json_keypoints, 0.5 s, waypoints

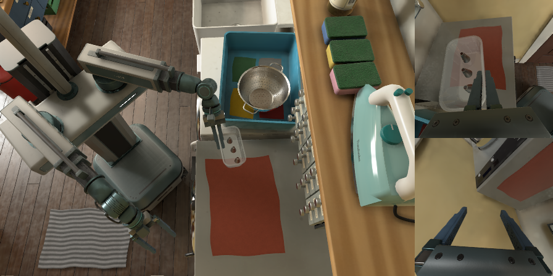R 681 -122 203, 65 5 -76, 14 97 18, 80. L 577 283 206, 59 -33 -74, -57 -81 -10, 7. Camera 875 -4 1273, -31 24 -92, 71 70 -6
{"right": {"points": [602.9, -127.6, 293.3, 674.3, -170.3, 193.5, 688.1, -73.0, 211.8]}, "left": {"points": [506.2, 322.8, 295.2, 569.0, 272.6, 205.1, 584.3, 294.3, 207.7]}}

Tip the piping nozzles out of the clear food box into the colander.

{"right": {"points": [603.0, -127.5, 293.9, 674.3, -170.2, 193.9, 688.1, -72.8, 212.2]}, "left": {"points": [487.7, 360.1, 296.3, 557.5, 320.3, 206.4, 568.7, 341.5, 208.9]}}
